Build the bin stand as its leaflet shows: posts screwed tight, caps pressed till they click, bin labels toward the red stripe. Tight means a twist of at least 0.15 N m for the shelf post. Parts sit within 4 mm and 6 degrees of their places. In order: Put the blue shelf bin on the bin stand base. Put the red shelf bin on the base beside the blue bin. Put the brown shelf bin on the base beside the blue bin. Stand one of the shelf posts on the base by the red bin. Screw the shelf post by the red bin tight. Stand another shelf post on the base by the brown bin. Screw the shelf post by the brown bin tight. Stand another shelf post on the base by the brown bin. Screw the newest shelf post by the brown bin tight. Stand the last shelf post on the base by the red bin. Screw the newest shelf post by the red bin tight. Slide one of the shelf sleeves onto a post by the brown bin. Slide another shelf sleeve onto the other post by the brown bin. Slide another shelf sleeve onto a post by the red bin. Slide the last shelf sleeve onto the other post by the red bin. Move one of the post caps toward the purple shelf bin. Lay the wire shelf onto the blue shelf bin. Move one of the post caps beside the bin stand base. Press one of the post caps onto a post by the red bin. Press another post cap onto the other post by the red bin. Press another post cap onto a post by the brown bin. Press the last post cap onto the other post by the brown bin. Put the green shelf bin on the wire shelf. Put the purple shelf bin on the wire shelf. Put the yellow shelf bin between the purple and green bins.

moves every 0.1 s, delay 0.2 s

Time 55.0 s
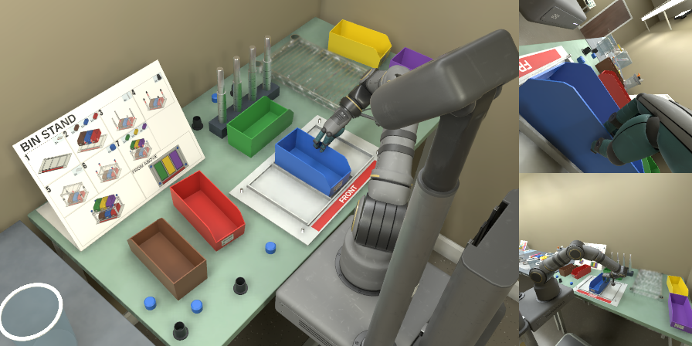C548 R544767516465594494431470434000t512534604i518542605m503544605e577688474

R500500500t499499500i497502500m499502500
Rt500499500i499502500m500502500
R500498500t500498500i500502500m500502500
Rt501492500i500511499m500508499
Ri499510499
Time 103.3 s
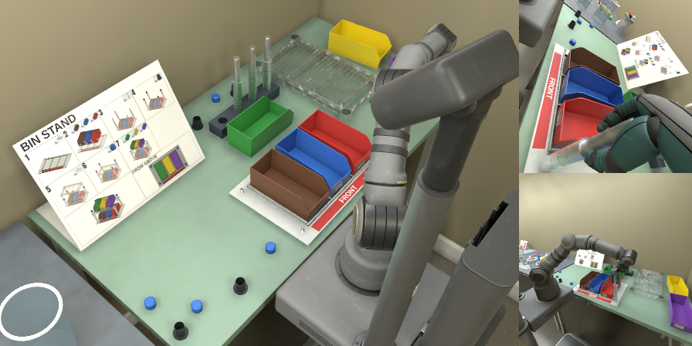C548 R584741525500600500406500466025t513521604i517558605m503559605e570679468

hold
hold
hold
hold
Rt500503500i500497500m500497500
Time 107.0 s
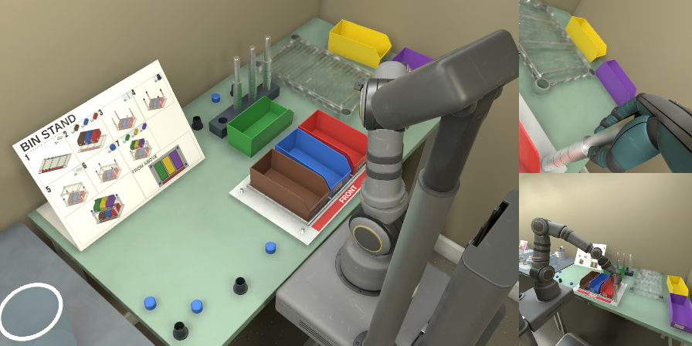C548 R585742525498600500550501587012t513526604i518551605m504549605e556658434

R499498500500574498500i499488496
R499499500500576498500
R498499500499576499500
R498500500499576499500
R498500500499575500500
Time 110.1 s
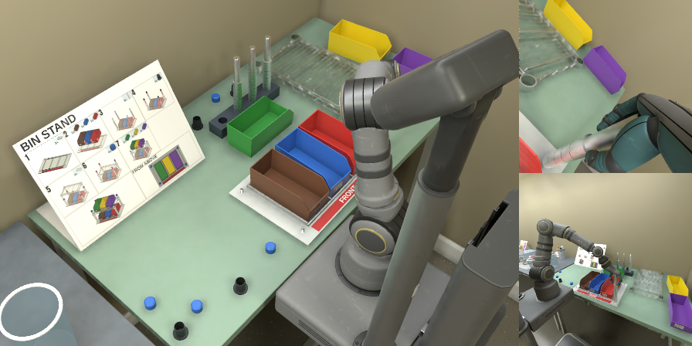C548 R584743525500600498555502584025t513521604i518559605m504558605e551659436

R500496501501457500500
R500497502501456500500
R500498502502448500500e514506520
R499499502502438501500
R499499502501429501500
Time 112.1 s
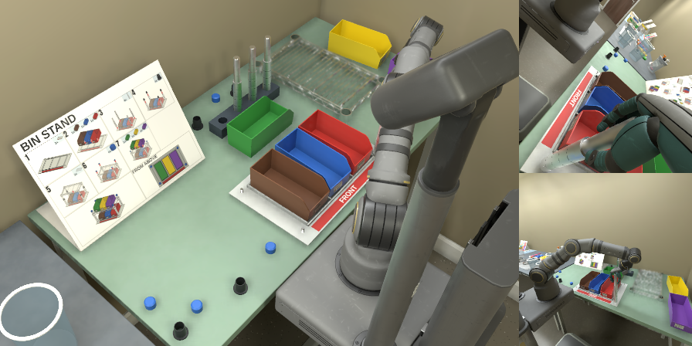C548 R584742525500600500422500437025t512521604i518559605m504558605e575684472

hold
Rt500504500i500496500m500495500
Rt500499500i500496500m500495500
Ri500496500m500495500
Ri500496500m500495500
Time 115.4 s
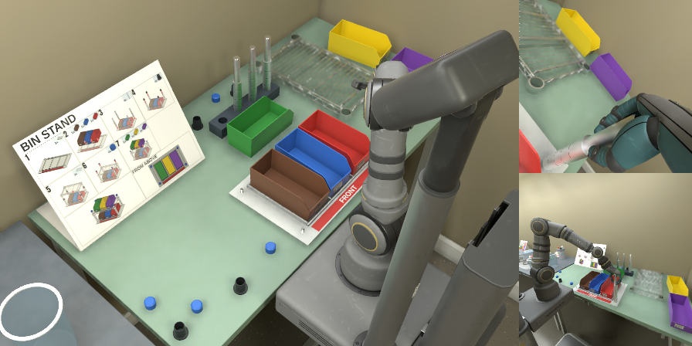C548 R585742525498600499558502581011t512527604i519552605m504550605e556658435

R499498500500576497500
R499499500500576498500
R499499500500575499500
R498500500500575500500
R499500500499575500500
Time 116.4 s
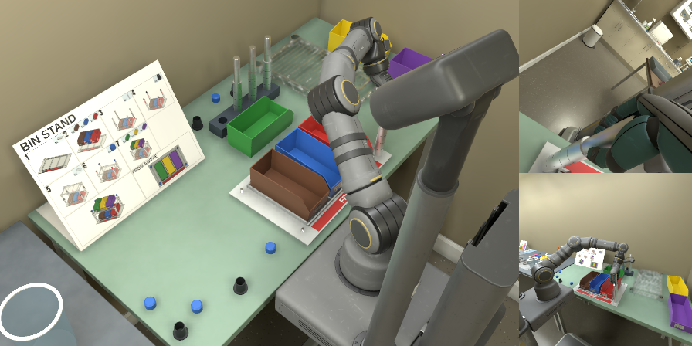C548 R585742525501600501556500417012t512525604i519550605m504548605e540688471

Rt502509498i499493498m500497499
R500499500500500500500t502508498i499494498
hold
Rt502508498i499495498m500498498
R500500500500496500500t501503499i499498499m500499499
R500500500500490500500t500499500i500501500m500501500
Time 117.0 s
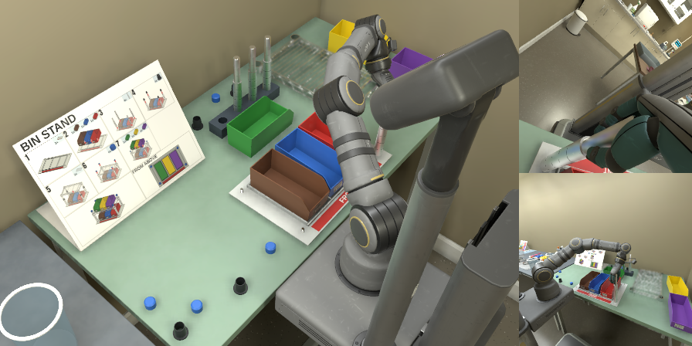C548 R585742525500600500548500412012t513525604i518551605m504548605e543690473

R500500500500479500500
R500500500500469500500t500498500i501502500m500502500
R500500501500454500500t500498500i500502500m500503500
R500500501500441500500t500496500i500504500m500504500
R499499500500431500500i500504500m500508500
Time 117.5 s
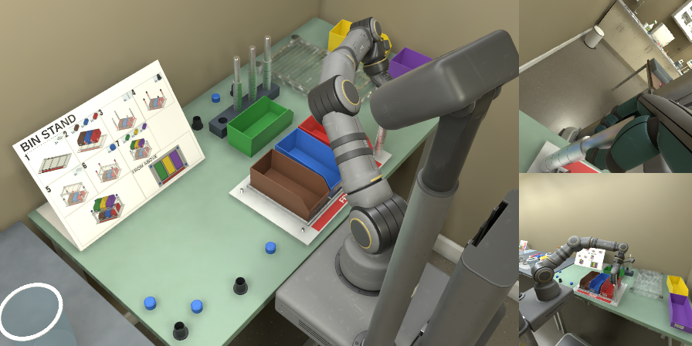C548 R585742525500600500566500425016t513523604i519553605m504550605e539687470

R499499500499426499500t500499500i500504500
R499500500499423499500
R499501500499422499500i499501500
R498502500500422500500
R497502500500423501500
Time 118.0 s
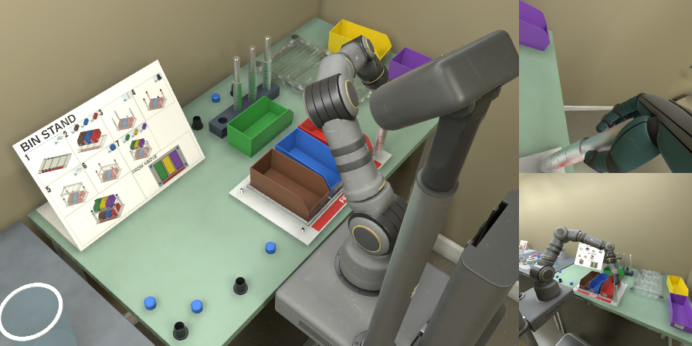C548 R585742525500600500600500508025t513520604i518558605m504558605e535672452

R497502500500431501500
R498500500501442500500
R499498501501452500500
R500497501501457500500
R501497501501460500500
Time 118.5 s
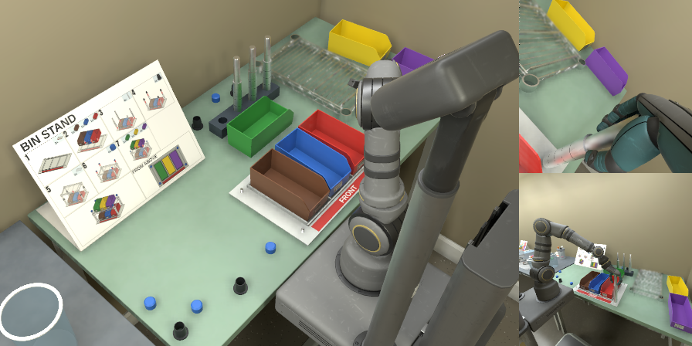C548 R584743525500600499553501585025t513521604i518558605m504558605e554658436

R501498501501460500500e520499500
R500498501501460500500
R500498501501458500500
R499498502501448501500
R499499502501437501500
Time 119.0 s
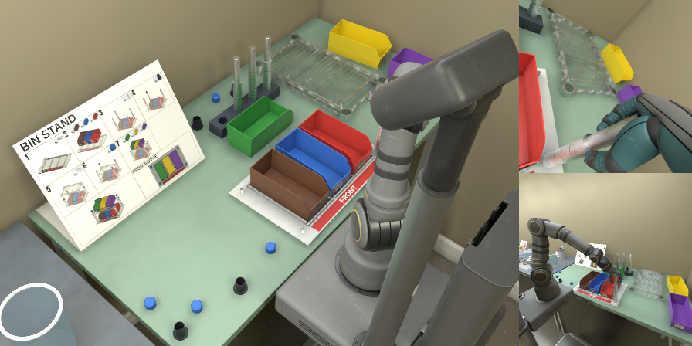C548 R585742524501600498502502600025t513521604i518558605m504558605e564657434

R499499502501428501500
R499499502501424501500
R499499500500423501500
R500500499499422501500
R501501498499423501500
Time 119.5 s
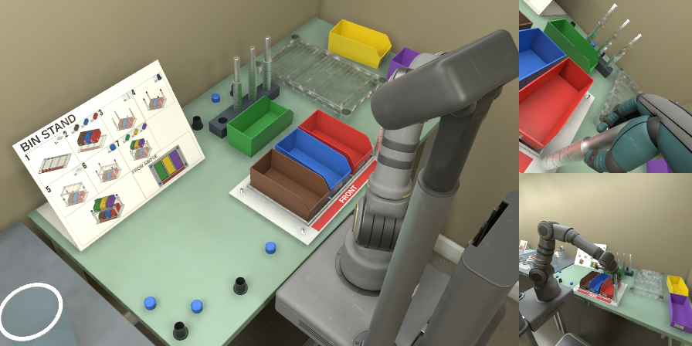C548 R584742525502600500426501567025t513521604i518558605m504558605e570662446

R501501499499423501500
R501501499499423501500
R500500499499427500500
R500500499498447500500
R499500500499469500500
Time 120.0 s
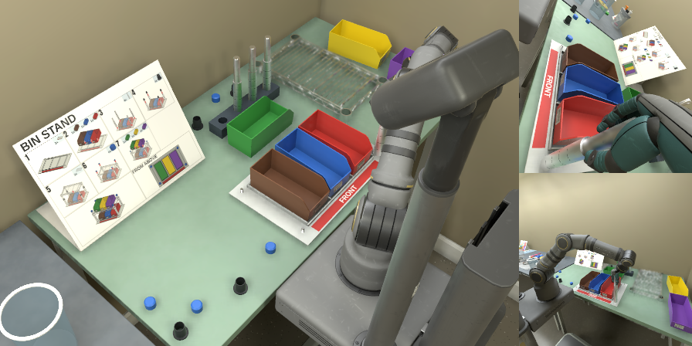C548 R584742525500600501405501470025t513521604i518558605m504558605e577676464

R499500500
hold
hold
hold
Rt500502500i500499500m500498500
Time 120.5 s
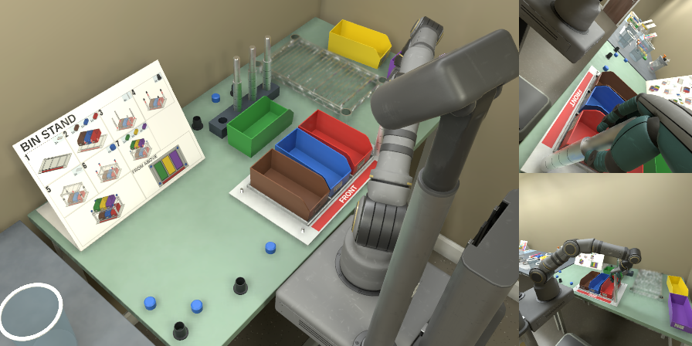C548 R584742525500600500422500437025t513521604i518558605m504558605e577684471

Rt500504500i500497500m500495500
hold
Rt500504500i500496500m500495500
Rt500499500i500496500m500495500
Rm500495500
Ri500496500m500495500
Ri500496500m500495500
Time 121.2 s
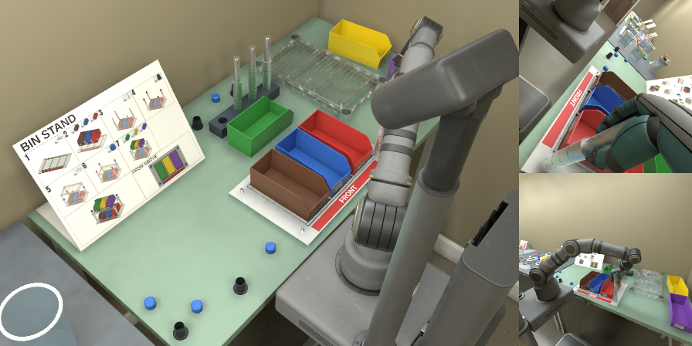C548 R584742525500600500422500437017t513523604i518554605m504552605e577684471

Ri500496500m499500500
Rt500504499i500499499m500499499
Rt500509498i500496498m500498498
Rt500510498m501497498
R500500500500504499500i500495498
R500499500500522499500m500496499
R500499500500545499500t501508498i499494498
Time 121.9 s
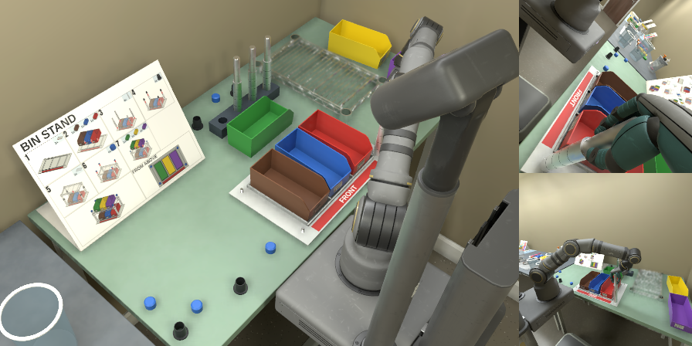C548 R584742525500600500422500437013t513524604i518551605m503549605e577684471

R500499500500563500500i499495499
R500499501500572500500
R500499501500575500500t502510498i500493498
R500499501500576500500t503511497i500492497m501495497
R500499500501577500500t503512497
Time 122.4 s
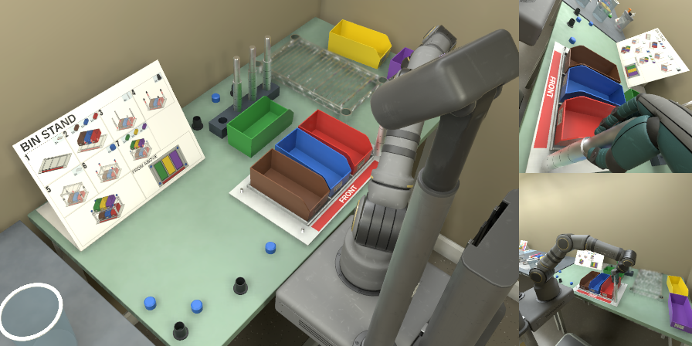C548 R584742525501600500401501487013t512524604i518551605m503548605e577675463

R500499500501576500500
R500499499501576500500m500496498
R500499499501574500500
R500499499501565500500
R500499499501555500500
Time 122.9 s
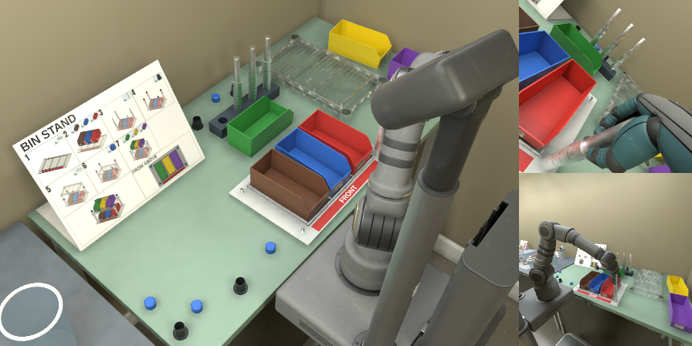C548 R585742525501600499437502578012t512525604i518550605m504548605e570661445

R500499499501546499500
R499499500501541499500
R499499500501539499500
R498499500501538499500
R499499501501538499500
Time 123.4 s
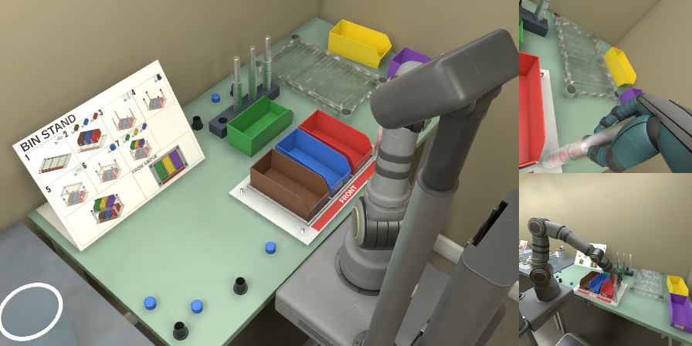C548 R585742525500600498508502600011t513527604i519552605m503549605e564657434

R499499501501541499500t503509497i498490497m501494498
R500499501501551498500e474506516
R500499501501562498500
R500498501500571497500
R500498500500575497500
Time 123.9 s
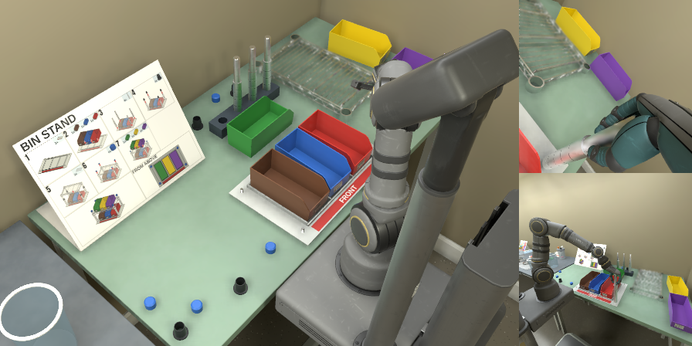C548 R585742525498600499558502581012t513526604i518552605m504549605e559658435

R499498500500576497500
R499498500500576498500
R498499500500576498500
R498499500500576499500t501513496i500493497m500497498
R498499500499576499500
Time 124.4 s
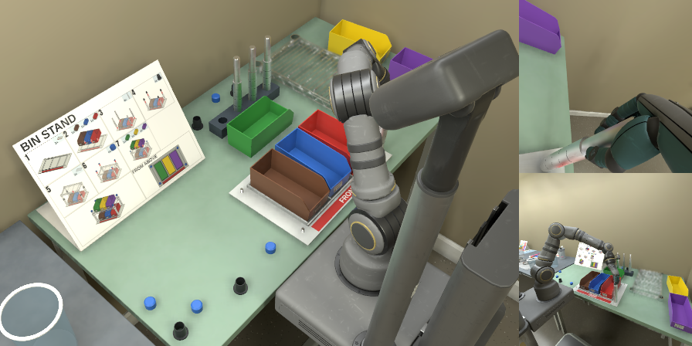C548 R585742525500600500600500497012t514524604i517550605m504547605e544667451

R498499500499569500500
R498499500498548500500
R499499500499527500500
Rt504511497m500495498
hold
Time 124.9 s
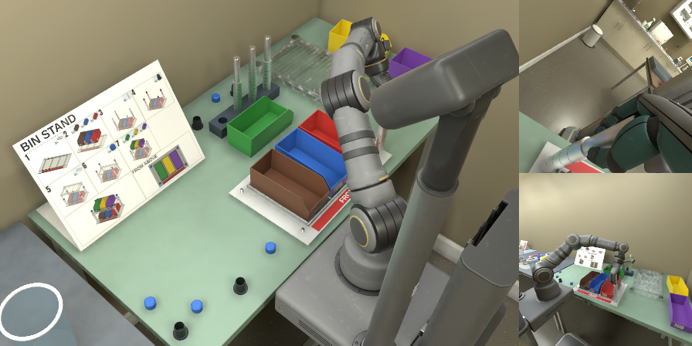C548 R585742525501600501556500417012t512525604i518551605m504548605e545684470

Rt503507499i500494499m500497499
Rt502507498
hold
Ri499494498
R500498500
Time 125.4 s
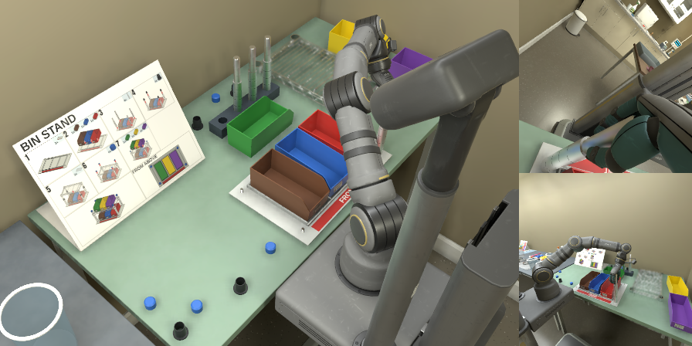C548 R585742525501600500548499412012t513524604i518551605m503548605e547686472

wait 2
R501499500500494500500t501505499i500496499m500498499
R501499500500487500500t500501500i500499500m500499500
R500499500500476500500t500499500i500501500m500501500
R500500501500465500500t500499500i500502500m500502500
R500500501499450500500t500498500i500502500m500503500
R500500500499437500500t500498500i500503500m500503500
R499499500499429500500t500496500i500504500m500504500
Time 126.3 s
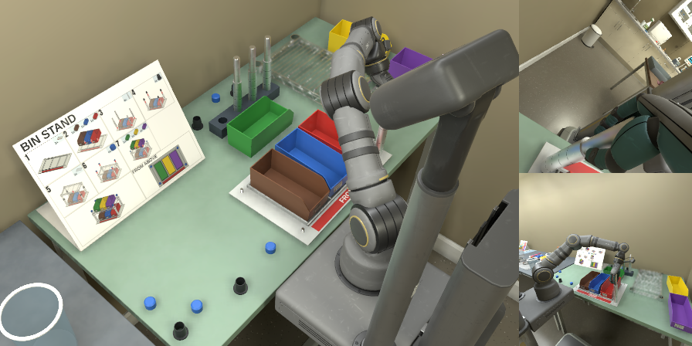C548 R585742525501600500565499424015t513523604i518552606m503549605e544682469

R499499500499425500500t500497500i500505500m500506500e513453443
R498500500499423500500
R498501500499422500500t500501500m500505500
R497501500500422501500
R497501500500424501500
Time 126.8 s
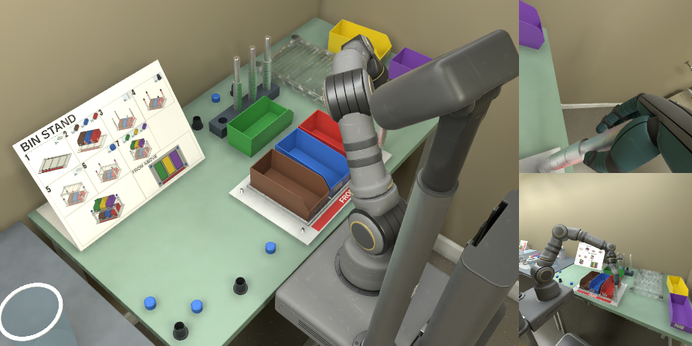C548 R586742525501600499600499503025t513519604i518557606m503556605e544666450

R497500500500434501500
R499499500501446500500
R500499500501456500500
R501499501501460500500
R501499501501461500500e517500497
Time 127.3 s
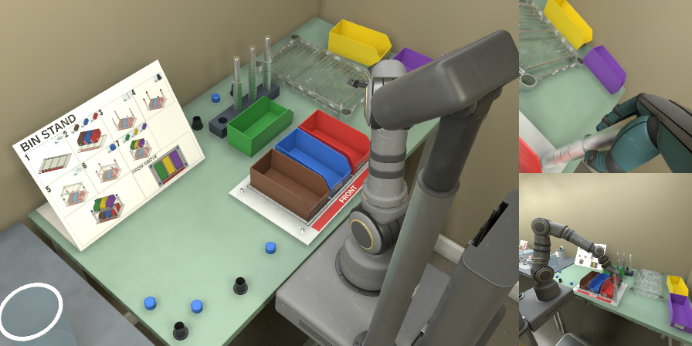C548 R584742525500600498555501584025t513521604i518558606m503558605e559658435

R501498501501461500500
R501498501501461500500
R499498502501458500500
R499498502500448501500e520507520
R499499502500437501500
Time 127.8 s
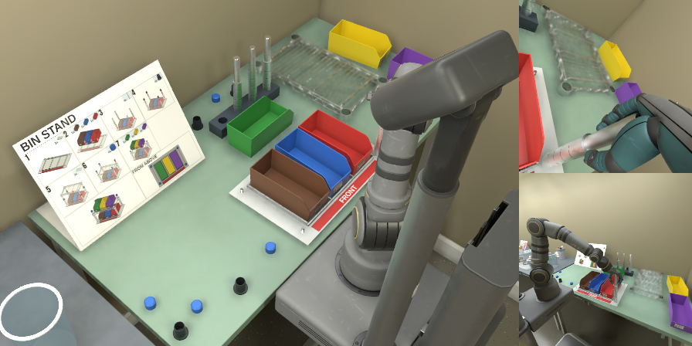C548 R585742524501600498506501600025t513521604i518558606m503558605e565657434

R499498502501428501500
R499499501501424502500
R499499500500422502500
R500500499499422501500
R501501499499423501500
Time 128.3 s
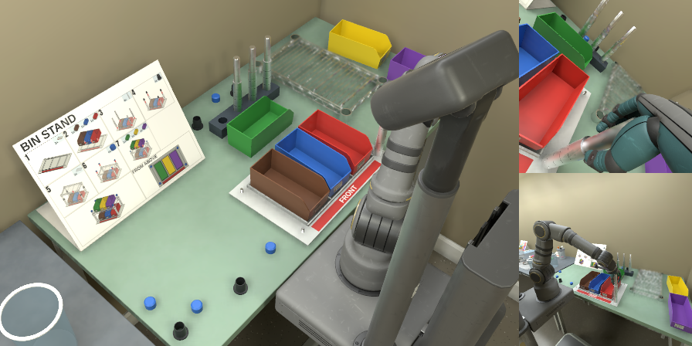C548 R584742525502600499432502573025t513521604i518558606m503559605e573662444

R501501499499423501500
R501501499499423500500
R501501499499429500500
R500501499499449500500
R500500500498471500500
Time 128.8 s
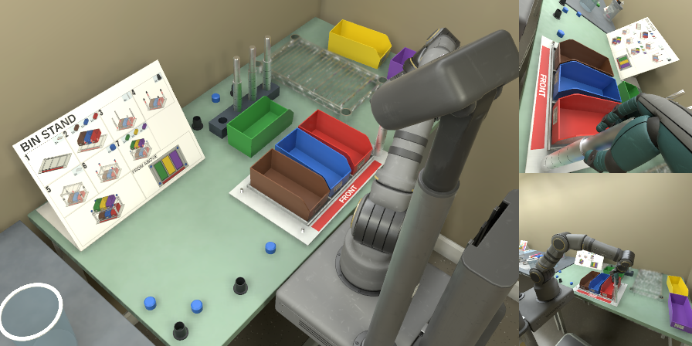C548 R585742525500600501402501478025t513521604i518558606m503559605e582677463

hold
R500500500499496499500
R499500500
hold
Rt499503500i500495500m500496500
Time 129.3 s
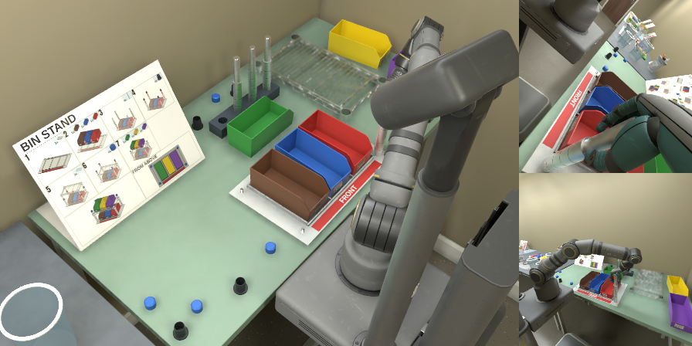C548 R585742525500600499422500438025t513521604i518558606m503559605e581685470

Rt499505500i500494500m500495500
Ri500494500m500495500
Rt500504500i500493500m500494500
Rt500499500i500494500m500495500
Ri500498499m500494500
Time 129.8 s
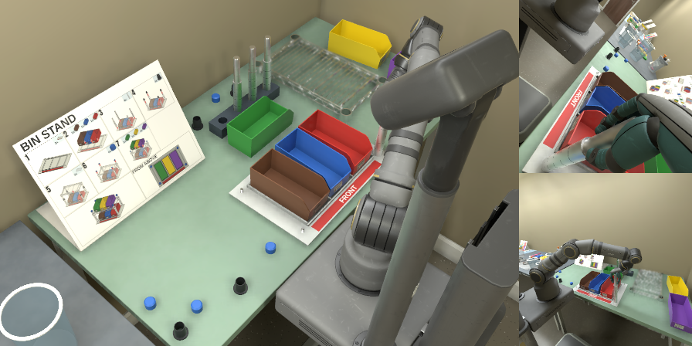C548 R585742525501600499422500437017t512524604i518553606m503554605e581685470

Rm500494500
Rt501505499i499494498m500499499
Rt501510498i499491498m501498498
Rt501514496i499488497m501497497
R500500500500505500500t501514496i499488496m501495497
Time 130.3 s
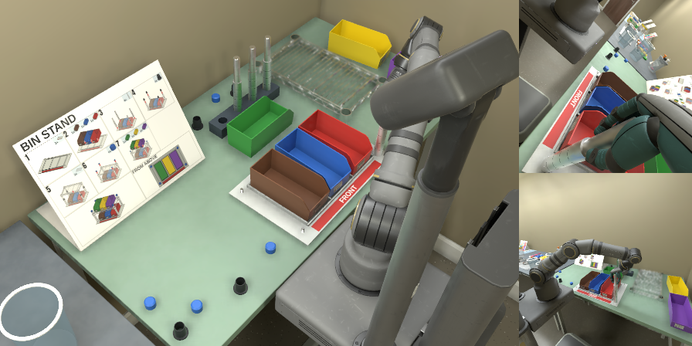C548 R585742525501600499422500437014t512523604i518551605m503549606e581685470

R499500501501525500500t501511497i499490496m500496498
R498500501501546500500i499490496
R498500501501564500500t501513496i499489496m500496498
R498500501501572500500
R499500501501576500500
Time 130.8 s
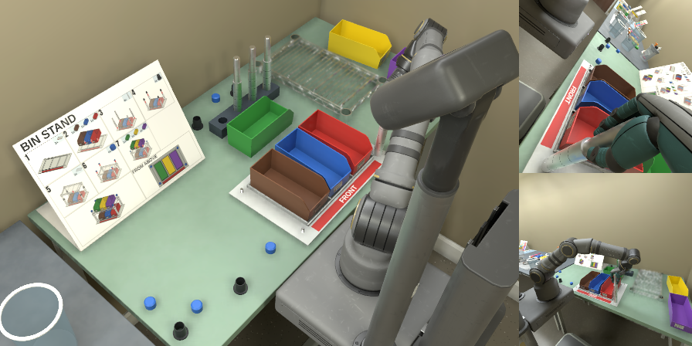C548 R585742525501600500412501453012t512525604i518550606m503550605e582681467

R500500501501576500500
R500500501501576501500
R500500501501576501500
R501500501501576500500
R501500500500574500500
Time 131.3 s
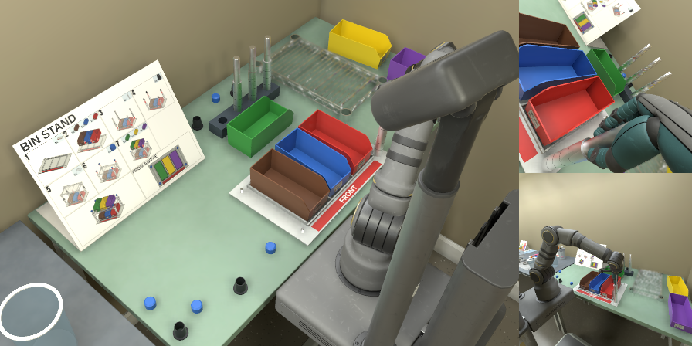C548 R584742525501600500412501548012t512524604i517549606m503549605e577665450

R501500500501564500500
R502500500501554500500
R501500500501545500500t504513497i500489496m500495499
R501500500501541499500
R501500500501539499500
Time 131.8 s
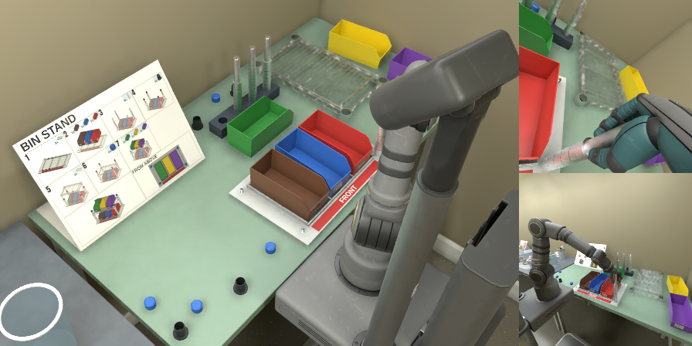C548 R584742525500600499486501599012t511526604i517549606m503550605e567658435

R500500500501538499500
R500500500501538499500e486500504
R500501500500542499500
R501500500500553499500
R501500500500564498500t504511496i498487495m501494497
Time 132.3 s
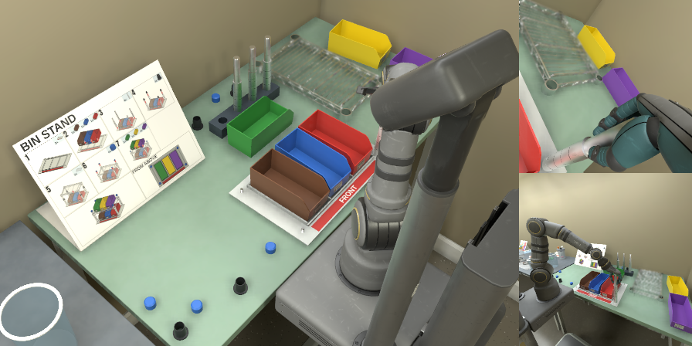C548 R584742525499600500539500592011t511527604i519550606m503551606e563657433

R501500500500572497500
R501499500500575497500
R500499499500576498500
R499499499499576498500m500496498
R499500499499576499500
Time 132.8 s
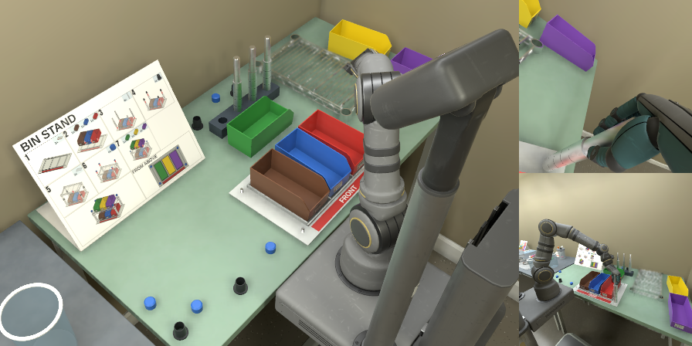C548 R585742525499600501594501535012t513526604i518550606m504550605e553661443

R498500499499575500500m500497499
R498500499500575500500
R498500499500566500500
R498500499499545500500
R498500499499524500500
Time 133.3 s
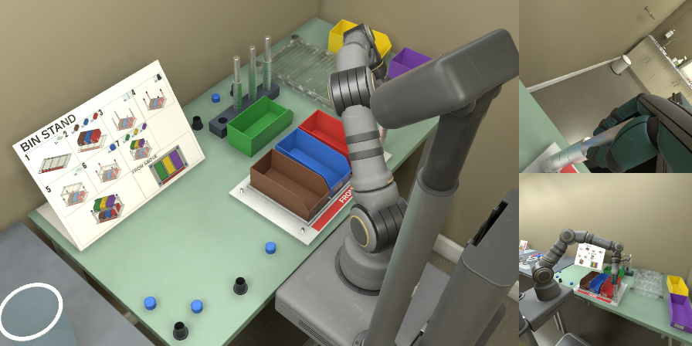C548 R585742525500600501579500438012t513525604i518549606m503549605e547676464

hold
hold
hold
hold
R498500500500493500500t501508498i499492498m500499500
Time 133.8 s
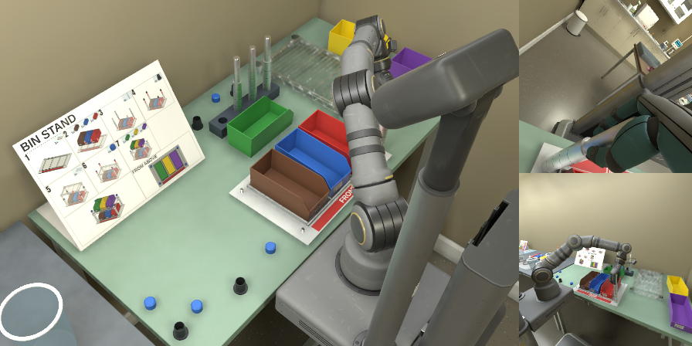C548 R585742525501600500548500412012t513525604i518549606m503549605e550684471

R498500500500486500500t500501500i500499500m500499500
R498500500500475500500t500499500i500501500m500501500
R499500500500464500500t500498500i500501500m500502500
R499501500500451500500t499498500i500501500m500503500
R500500500499440500500t500497500i500502499m500503500
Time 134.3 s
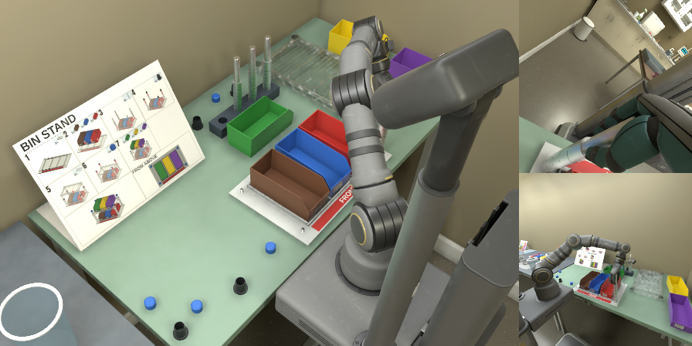C548 R585742525501600500557500418014t514524604i518551606m503550606e549682470

R499500500499432500500t499493500i500509499m500509500e502459451
R499499500499428499500i499511498m500509500
R498500500499427499500t499497500i500508499
R498500500500427499500t500499500i500503500
R497501500499427500500
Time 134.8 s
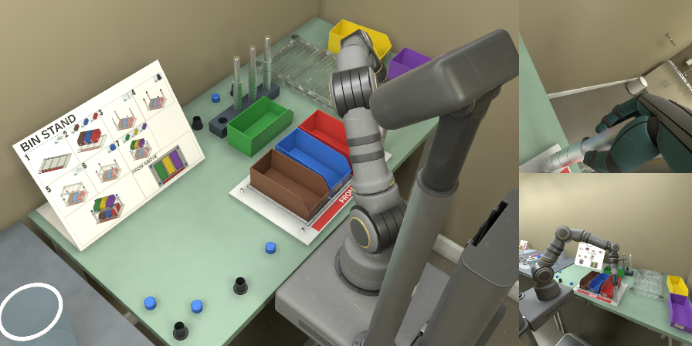C548 R585742525500600500597500478027t513518604i518559605m503558606e547669455

R497500500500429500500
R497500500500436500500i500499500
R498500500500443500500
R499500500500450500500
R500499501501455500500
